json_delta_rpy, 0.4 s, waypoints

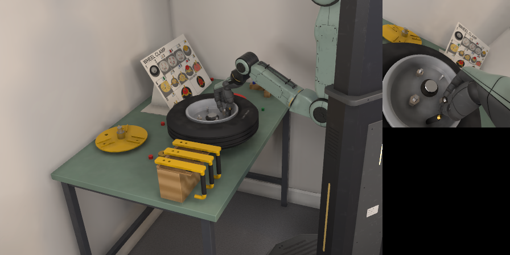R 480 166 850, 0 0 -100, 98 17 0, 7, tips 21 39 148, 21 77 150, 8 53 85, -14 49 75. Base. Camera -956 907 1647, 82 -33 -47, -42 -91 -8

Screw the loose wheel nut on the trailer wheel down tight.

{"arm": {"position": {"x": 0.1, "y": 0.0, "z": 0.7}, "rotation": {"roll": -0.3, "pitch": 0.2, "yaw": 0.3}, "grip": 0.01, "thumb": {"thumb_x": -17.7, "thumb_y": 5.4, "thumb_z": 0.1}, "index": {"index_x": 15.6, "index_y": -5.6, "index_z": 0.1}, "middle": {"middle_x": 0.0, "middle_y": -0.1, "middle_z": 0.0}, "ring": {"ring_x": 0.0, "ring_y": 0.0, "ring_z": 0.1}}, "base": {"forward": -0.2, "left": 0.0, "turn_left": 0.0}}
